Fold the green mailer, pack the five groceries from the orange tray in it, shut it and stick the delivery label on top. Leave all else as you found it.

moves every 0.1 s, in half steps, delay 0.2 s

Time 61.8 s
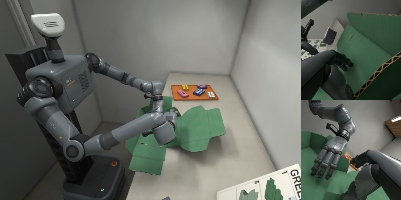C532 R522637407524586546515450585096t519494624i529606624m506607625r482607621e425626360 L511657431534593487523505597081t516502623i528404625m506405625r483405621e449625528

R510512500t499497499
R487478480t498496499
R470456461 Lt508489502
R468458443t499497499e470500455 Li500501501
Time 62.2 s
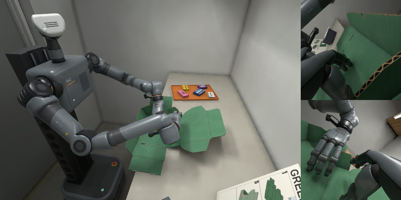C532 R527643412524585546515450585096t518491623i529606624m506607625r482607621e429625364 L511657431534593487523505597082t516503623i528404624m506405625r483405621e449625528

R475476427 Lt508488502
R486500419 L500536500
R497518425 Lt508487502
R503518452
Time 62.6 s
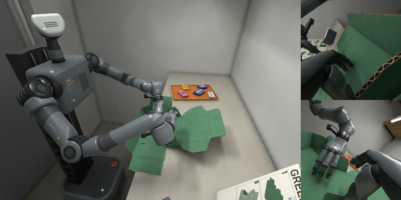C532 R520635400525586545515450585096t517487622i529606624m506607625r482607621e422626356 L511657431534593487523505597082t516503623i528405625m506405625r483405621e449625527

R505510483 L498536500i500501500
Lt505491502i500499500
Lt502492501i500501500m500501500
Lt501490501i500503500m500503500
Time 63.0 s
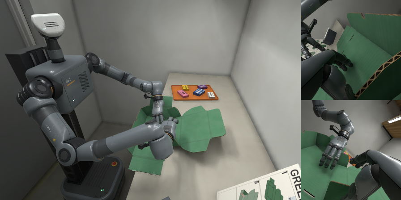C532 R519637390525585546515450585096t517487622i529606624m506607625r482607621e421625353 L511657431534593487524505597081t516503624i528405625m506405625r483405621e449625528

Lt501486501i500505501m500504500
R509506497
R510508498 Lt502489501i500504500m500501500
Lt502492501i500503500m500499500
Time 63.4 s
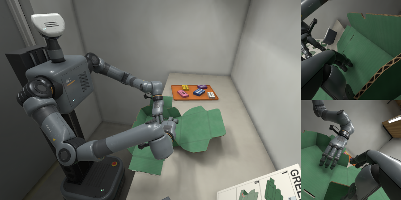C532 R519637390525585546515450585096t517487622i529606624m506607625r482607621e421625353 L511657431534593487523505597080t515503623i528405625m506408624r483405621e449625528

R507506497 Lt503493501i500502500m500498500
Lt503494501
R506504499 Lt503495501i500501500m500498500
R504504499t500501500i500499500m500499500r500498500 Lt503496501
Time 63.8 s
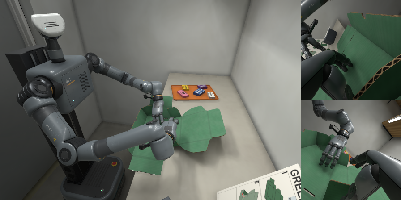C532 R519637389525585546515450585096t517487622i529606624m506607625r482607621e422625353 L511657431534593487522506597081t514503623i528406625m506407625r483405621e449626528

R477502476511500496500t500506502i499494501m500493500r501493500
R437502446524498489500t500511502i499492501m500488500r501488500 Li500499500m500499500
R414502428531498484500i499493501 Lt503496501
R408502427533496485500i499495500m500495500r500496500
R407506445528498488500t500503500i500497500m500499500r500499500
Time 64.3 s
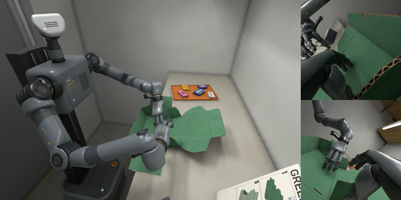C532 R510637382529578555511440579088t517495624i528599625m506598625r483598621e415629351 L511657431534593487522506597082t514504623i528406625m506406625r483405621e449626528

R408514468521502493500t500498500i500500499
R408526496510504500500t500502500i500498500m500499500r500499500
R404536520503508507500t500500499i500499500 Lt502496501
R404540536498510510500t500501500
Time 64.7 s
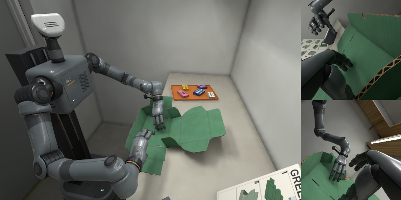C532 R489638373536564567506426567082t517498624i528595624m506596625r483596621e395639349 L511657431534593487523506597082t514504623i528406625m506406625r483405621e449626528

R409538543497510510500i500501500
R440538562497506508500e413512529
R482538580499502506500e457510528
R525514558503500507500
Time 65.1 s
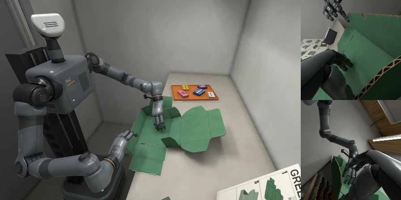C532 R468645381538568563516428568080t517498624i528595625m506595625r483595621e369645355 L511657431534593487522506597082t514504623i528406625m506406625r483405621e449626528

R556480517507498509500 Li500499500
R571462499510496512500
R574462505514494514500 Lt503496501
R569468525516496517500
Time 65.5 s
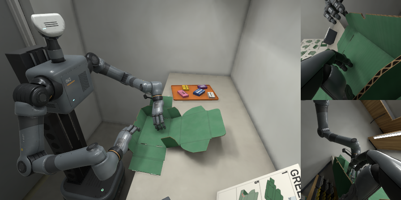C532 R473645391534568566519427565081t517498624i528595625m506595625r483595621e369647357 L511657431534593487522506597082t514504623i528406625m506406625r483405621e449626528

R560478544515496519500t499502500
R544492559517496519500
R526506571518498517500t499503500
R504522569518498517500t500503500
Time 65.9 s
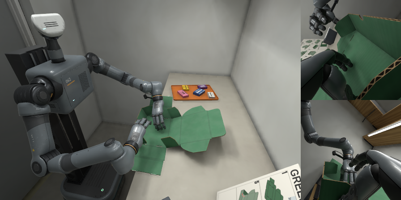C532 R486638398522563575527423558083t517496624i528595625m506595625r483595621e385645356 L511657431534593487522506597082t514504623i528406625m506406625r483405621e449626528

R484534562517498519500t500503500
R482530540512498514500
R494514513505500505500t501501500
R512492474495502493500
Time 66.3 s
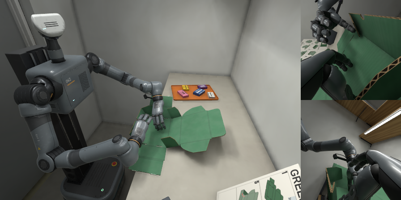C532 R484642413512555582536420548079t515500623i528595625m506595625r483595621e386648362 L511657431534593487523506597082t514504623i528406625m506406625r483405621e449626528

R527472431483504481500t502499500
R510476406475504476500t501498500 Lt503495501
R479496402475504476500
R472508431484504483500
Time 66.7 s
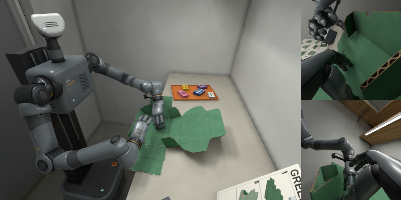C532 R486639404519560578530421554079t517500624i528595625m506595625r483595621e387647360 L511657431534593487523506597082t514504623i528406625m506406625r483405621e449626528

R490508472t500499500
R505504495
hold
R506504499 Lt503496501
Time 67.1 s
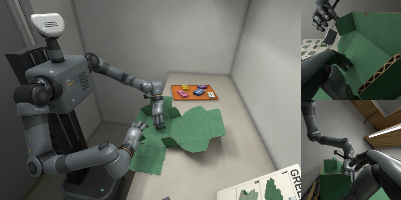C532 R481639392527565571523424561080t517499623i528595625m506595625r483595621e382645355 L511657431534593487523506597082t514504623i528406625m506406625r483405621e449626528

hold
R502504488500502498500
R486500447505514493500
R468498404510526487500
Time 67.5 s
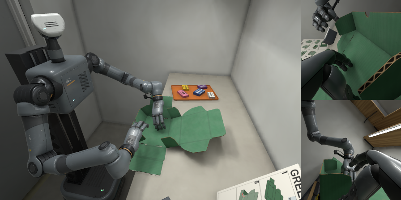C532 R482639392527565571523424561081t517498623i528595625m506595625r483595621e382645355 L511657431534593487523506597082t514504623i528406625m506406625r483405621e449626528

R461500387510532485500
R464506389510530485500
R474526407510524487500
R485548427507516491500 Lt503495501
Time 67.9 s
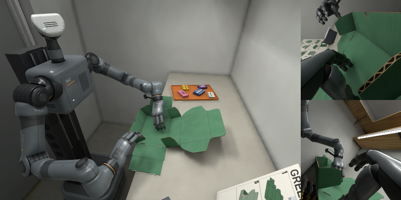C532 R474638371547557568526418551081t517498623i528595625m506595625r483595621e371647357 L511657431534593486523506597082t514504623i528406625m506406625r483405621e449626528

R500572458505508497500
R513580492e507506507
R522554528
R525512546498500502500
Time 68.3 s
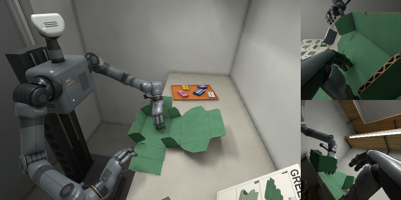C532 R472650358557550565526414544081t517498623i528595625m506595625r483595621e367648360 L511657431534593486523506597082t514504623i528406625m506406625r483405621e449626528

R521460536495502503500
R513422520495500505500
R512412526495492505500 Lt503496501
R517418545493484505500t500501500
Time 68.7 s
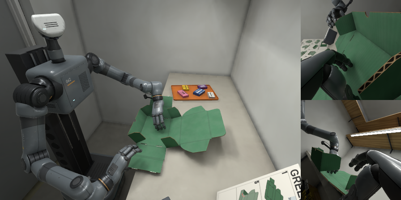C532 R475647366557552564527415545081t517498623i528595625m506595625r483595621e367649362 L511657431534593487523506597082t514504623i528406624m506406625r483405621e449626528

R521432564491480505500
R524446579491482505500t500502501
R527462587493488505500t500503501
R527476591493494505500t500504501
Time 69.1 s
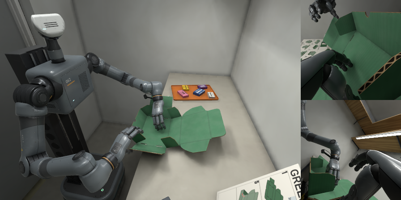C532 R477630377547558566525419554082t517496623i528595625m506595625r483595621e371647356 L511657431533593486523506597082t514504623i528406625m506406625r483405621e449626528

R525484589491498505500
R525486577493500505500
R516494543
R508502503
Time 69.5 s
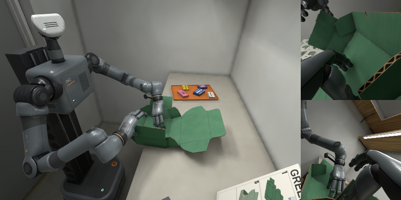C532 R481625396541565564525424560080t516498624i528595625m506595625r483595621e377646355 L511657431534593486523506597082t514504623i528406625m506406625r483405621e449626528

R493512452505500497500t501502500
R485518413509500495500t501502500
R481514396511502496500
R482506394509504497500
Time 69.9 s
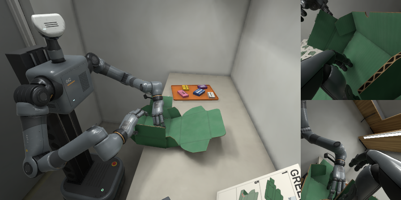C532 R481625393542563565525423559079t516500624i528595625m506595625r483595621e377646355 L511657431534593487523506597082t514504623i528406624m506406625r483405621e449626528

R484504394507508497500t500499500
R486506405507510497500
R493506442504508499500t500498500
hold
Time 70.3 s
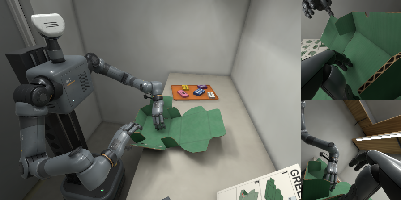C532 R476626371547558566525419553079t517500624i528595625m506595625r483595621e373645353 L511657431534593487523506597082t514504623i528406625m506406625r483405621e449626528

hold
Lt503495501
hold
R512498500493498503500t500503500i500496500m500497500r500497500e502490484
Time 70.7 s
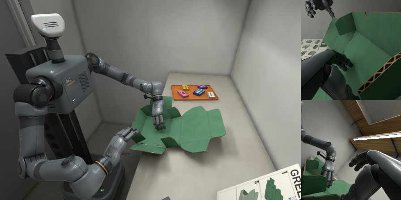C532 R475626366549557566525418551081t517498624i528595625m506595625r483595621e372645353 L511657431534593487523506597082t514504623i528406624m506406625r483405621e449626528

R531478507471496506500t500508500i499490500m500491500r501492500
R552460514448492508500t500511500i499487500m500488500r501489500
R565462524442492509500t500511500i499488500m500488500r501489500
R570476529442492507500t500510500i499488500m500488500r501488500 Lt503496501
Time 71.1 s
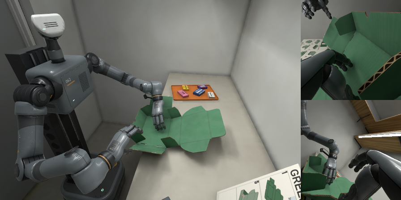C532 R479623367546567558526427564070t517503624i527588625m506589625r484590621e374642349 L511657431534593486523506597082t514504623i528406625m506406625r483405621e449626528

R579496540446494506500t500510500i499489500m500488500r501488500
R586518549450494507500t500509500i500495500m500495500r500495500
R592536559452494507500t500504500m500498500r500494500
R596548561455496505500t500507499i500494499m500496499
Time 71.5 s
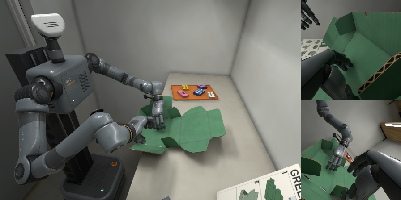C532 R493620374539588527524462589042t517516624i526574625m506574625r485575621e392628336 L511657431534593487523506597082t514504623i528406624m506406625r483405621e449626528

R590552560461496504500t500501500i500498500m500497500
R577552550467496505500t500504499i500498500m500498500
R554556530479496503500t501515497i499493499m500496499
R533560511492498499500t500501500i500501500m500501500
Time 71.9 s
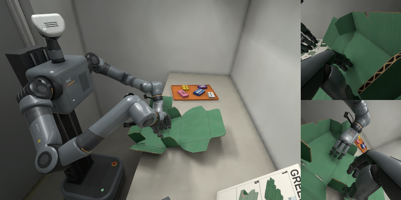C532 R512629386534594499522494597033t517521624i526570624m506571624r485571621e413618339 L511657431534593487523506597082t514504623i528406624m506406625r483405621e449626528

R524562502m500501500
R520556499i500504501
R514536500
Lt503495501
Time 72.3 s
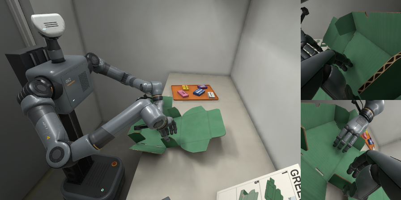C532 R518641388534594493521500598030t517524623i526570624m506571624r485571621e419618344 L511657431534593486523506597082t514504623i528406625m506406625r483405621e449626528

hold
R504504499 Li500500501
Rt500504500i500496500m500497500r500496500
Rt500506500i499494500m500495500r500494500
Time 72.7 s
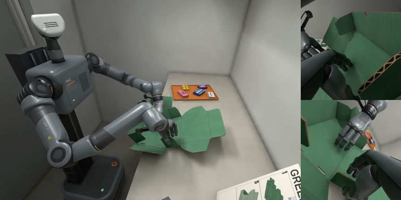C532 R519643388534594493521500598032t517522623i526571625m506571624r485571621e419620345 L511657431534593487523506597082t514504623i528406624m506406625r483405621e449626528

Lt503493501i500501500m500501500
Rt500504500i499494500m500495500r501494500 Lt503491501i500503500
Rt500504500i499494500m500495500r501494500 Lt503489501m500502500
Rt500504500i499494500m500495500r501494500 Lt503490501m500501500
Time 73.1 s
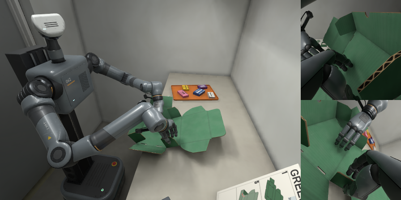C532 R519643388534594493521500598022t517528623i525565625m506567624r486565621e419620345 L511657431533593486523506597081t514504623i528406625m506406625r483405621e449626528

Rt500504500i499494500m500495500r501494500 Lt503492501i500502500
Rt500504500i499494500m500495500r501494500 Lt503494501m500499500
Rt500504500i499493499m500495500r501494500 Lt503495501i500502500
Rt500504500i499494499m500495500r500494499
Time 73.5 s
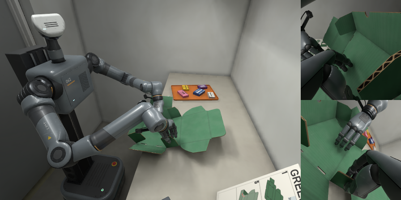C532 R519643388534594493521500598011t517532624i524558625m506560624r486558621e419620345 L511657431533593486523506597081t514504623i528405625m506407625r483405621e449626528

Rt500505500m500495500 Lt503495501i500501500m500499500
Rt500501500i500499500m500495500 Lt503496501
Rt500504499i500498500m500500499r500497500
Rt501510497i500494498m500499499
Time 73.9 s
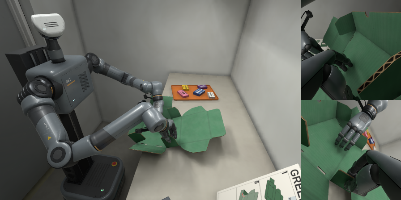C532 R519643388534594493521500598002t517536624i524553625m506554625r487552621e419620345 L511657431534593487523506597082t514504623i528406624m506406625r483405621e449626528

Rt502516494i499491496m500498498 Li500500501
Rt502516494i499490496r500497499 Lt503496501
Rt501512496i499492497
Rt501511497
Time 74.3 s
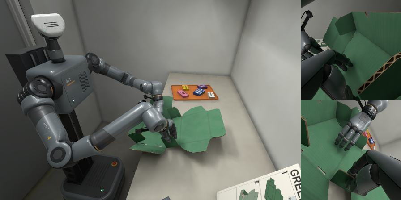C532 R519643388534594493521500598000t517538623i524552625m506553624r487550621e419620345 L511657431533593486523506597082t514504623i528406625m506406625r483405621e449626528

hold
hold
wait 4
R502504498
R492502501
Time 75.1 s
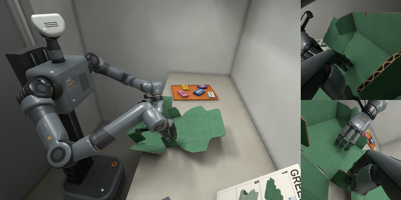C532 R519643388534594493521500598000t517537624i524552625m506553624r487550621e419620345 L511657431533593486523506597082t514504623i528406625m506406625r483405621e449626528

R479502505
R473504506500500502500
R471508506t502513495m500499500
R471512506t502515494i499491496m500499500
